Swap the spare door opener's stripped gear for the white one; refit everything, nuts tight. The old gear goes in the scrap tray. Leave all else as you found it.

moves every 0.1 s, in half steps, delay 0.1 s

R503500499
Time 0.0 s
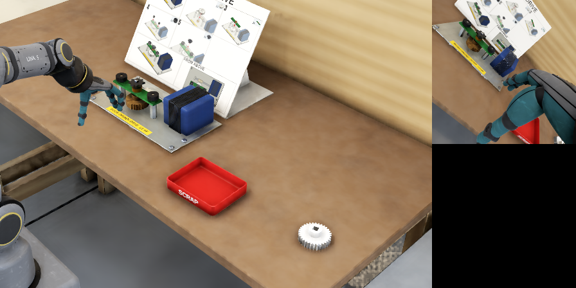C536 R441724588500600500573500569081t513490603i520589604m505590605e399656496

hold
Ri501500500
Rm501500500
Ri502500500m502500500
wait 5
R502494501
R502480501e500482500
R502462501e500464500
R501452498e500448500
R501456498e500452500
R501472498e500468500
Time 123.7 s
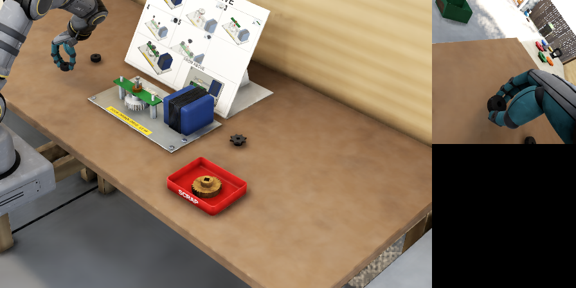C536 R403747686501600500415500552023t513520604i520556606m505555605e404663609

R601440435499468502500t501516496
R622464421499460502500t502516496
R634482414500454500500m499494498
R641494408498452499500
R642500407498452499500
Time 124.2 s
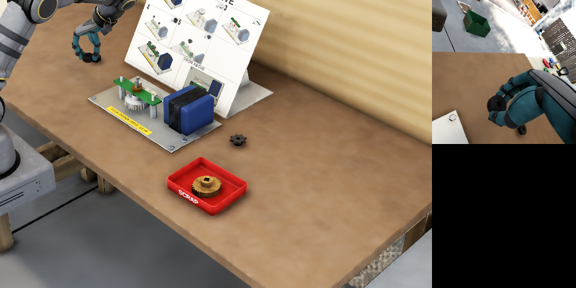C536 R424735672500600501405500531023t513520604i520556605m505555604e409664604

R637502408498456499500
R630502414500462500500
R616502422498470499500
R602502433498478499500
R582502445498486499500
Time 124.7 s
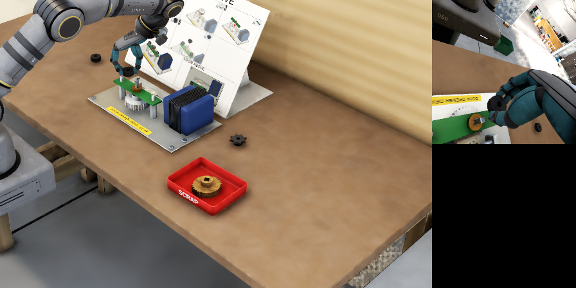C536 R452734654500600501400500501023t513520604i520556605m505555604e422674604

R566502455
R545502469500496500500
R531502480
R516500490
hold
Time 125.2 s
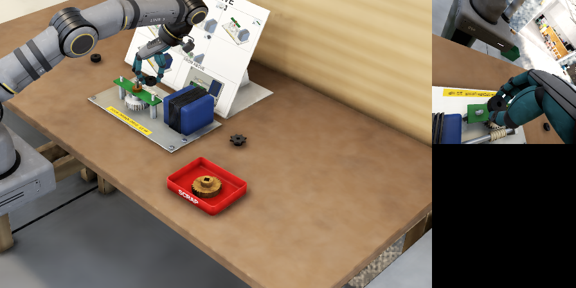C536 R465735644500600500400500494023t513520604i520556605m505555604e428683604

Rm500495499
hold
hold
hold
hold
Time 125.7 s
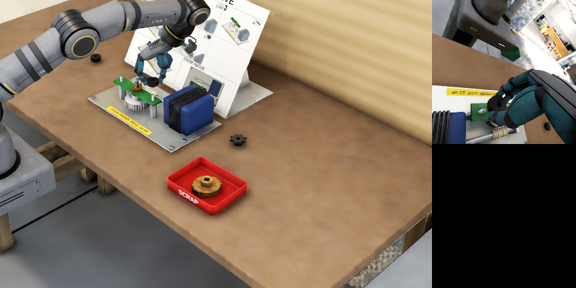C536 R466735644500600500400500494023t513520604i520556605m505555605e428684604

hold
R499500502
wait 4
R501506498497500501500
R501516498496500503500
R501526498495500502500
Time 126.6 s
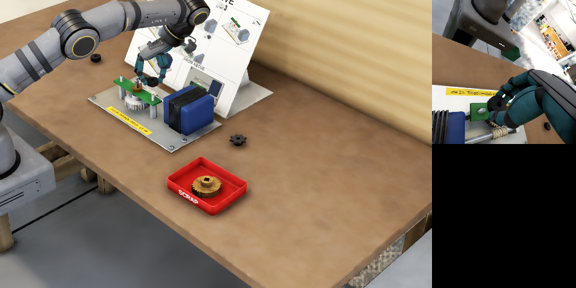C536 R466735644500600500400500494023t513520604i520556605m505555605e428684604

R501532498496500503500
R501530498
R501528498
R501524498
R500522500
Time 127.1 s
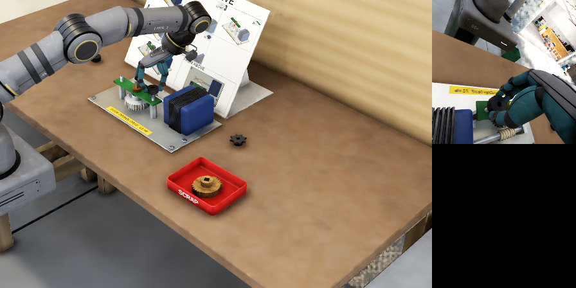C536 R466741644498600498400498494023t513520604i520556605m505555605e429687605

R500516500
R500510500
hold
hold
hold
